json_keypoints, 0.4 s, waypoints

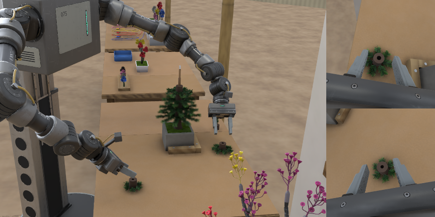R 475 -223 79, 42 61 -67, 82 -57 0, 50. L 690 205 81, 31 -68 -67, -91 -42 0, 51. Base. Camera 1038 -1239 808, -36 84 -39, 92 40 2
{"right": {"points": [423.9, -296.2, 159.6, 445.7, -203.1, 79.0, 503.3, -243.3, 78.8]}, "left": {"points": [652.6, 286.5, 160.9, 657.5, 190.6, 80.8, 721.6, 219.9, 80.6]}, "base": [0.0, 0.0, 0.000]}

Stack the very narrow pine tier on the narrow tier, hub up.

{"right": {"points": [423.4, -296.1, 160.0, 445.2, -203.0, 79.4, 502.9, -243.2, 79.2]}, "left": {"points": [654.0, 279.3, 149.7, 660.3, 183.8, 69.2, 724.1, 213.9, 69.3]}, "base": [0.1, 0.0, 0.000]}
